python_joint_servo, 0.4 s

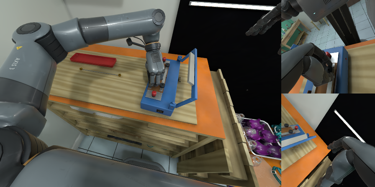R joints 47 92 -10 117 96 -84 28, 523 -304 320, 0 0 -100, 97 26 0, 96, tips 17 -13 122, 29 106 123, 6 107 125, -18 107 121. L joints 86 48 -71 93 133 -91 -88, 478 33 111, 0 0 -100, 88 47 0, 16, tips 17 -30 123, 25 -64 125, 6 -62 124, -13 -40 64. Torso joints 594. Base. Camera 123 14 481, 59 12 -80, 19 -98 0
right.servo_j([0.817, 1.608, -0.172, 2.050, 1.669, -1.473, 0.484])
right.gripper.move(0.096)
right.move_thumb(0.017, -0.013, 0.122)
right.move_index(0.029, 0.106, 0.123)
right.move_middle(0.006, 0.107, 0.125)
right.move_ring(-0.018, 0.107, 0.121)
left.servo_j([1.508, 0.837, -1.233, 1.632, 2.317, -1.589, -1.529])
left.gripper.move(0.016)
left.move_thumb(0.017, -0.030, 0.123)
left.move_index(0.025, -0.064, 0.125)
left.move_middle(0.006, -0.062, 0.124)
left.move_ring(-0.013, -0.040, 0.064)
torso.move(0.594)
base.move(0.000, 0.000, 0.000)

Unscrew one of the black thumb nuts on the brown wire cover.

right.servo_j([0.812, 1.610, -0.170, 2.051, 1.669, -1.469, 0.483])
right.move_index(0.029, 0.106, 0.124)
left.servo_j([1.535, 1.145, -1.345, 1.992, 2.198, -0.993, -0.799])
left.gripper.move(0.001)
left.move_thumb(0.018, -0.046, 0.118)
left.move_index(0.024, -0.055, 0.121)
left.move_middle(0.006, -0.055, 0.121)
left.move_ring(-0.013, -0.040, 0.059)
torso.move(0.595)
